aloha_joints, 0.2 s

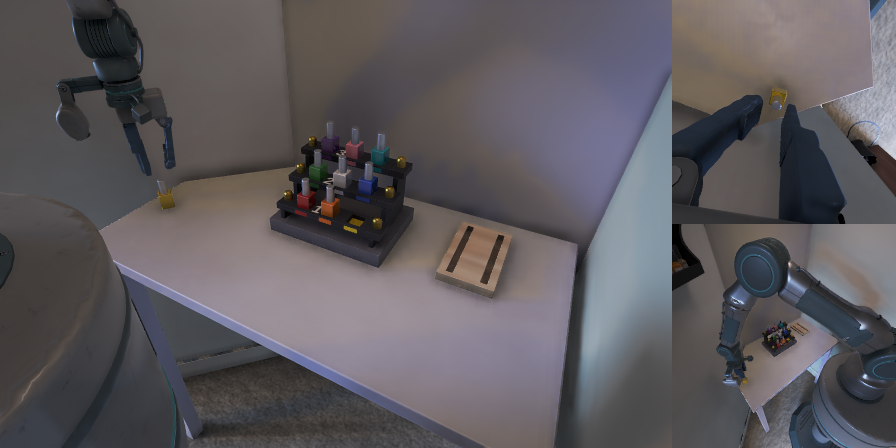R joints -32 54 100 -1 26 -15, 498 295 97, 0 -1 -100, -74 67 -1, 28. Torso joints 293. Camera 7 -354 475, 73 35 -59, 42 -91 -1
[-0.567, 0.937, 1.751, -0.018, 0.453, -0.256, 0.31, 0.293]

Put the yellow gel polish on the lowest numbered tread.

[-0.565, 0.953, 1.748, -0.008, 0.436, -0.265, 0.31, 0.293]
